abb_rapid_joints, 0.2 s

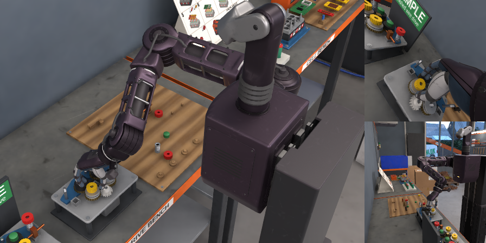R joints 94 -1 -115 113 45 -73 110, 395 142 1002, 0 1 -100, 94 33 0, 38, tips 11 14 104, 21 64 105, 5 64 106, -9 35 51, -18 34 46. Torso joints 770. Base. Camera -275 717 1990, 42 -61 -67, -81 -59 3
MoveAbsJ [94.0,-0.9,-114.9,113.0,44.7,-73.2,109.6], vmax, fine, tool0;
g_MoveTo 37.7;
Set_thumb [10.9,13.9,104.4];
Set_index [20.6,64.2,105.4];
Set_middle [5.5,64.2,105.7];
Set_ring [-8.5,34.7,50.5];
Set_little [-18.4,33.8,45.5];
Set_torso [770.3];
Set_base [0.0,0.0,0.0];

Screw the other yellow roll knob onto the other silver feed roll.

MoveAbsJ [100.9,4.6,-116.5,121.2,46.4,-70.3,110.9], vmax, fine, tool0;
g_MoveTo 37.0;
Set_thumb [11.8,14.5,104.6];
Set_index [20.1,64.0,105.3];
Set_middle [5.4,63.7,105.7];
Set_ring [-8.5,33.6,54.4];
Set_little [-17.9,33.6,48.1];
Set_torso [764.6];
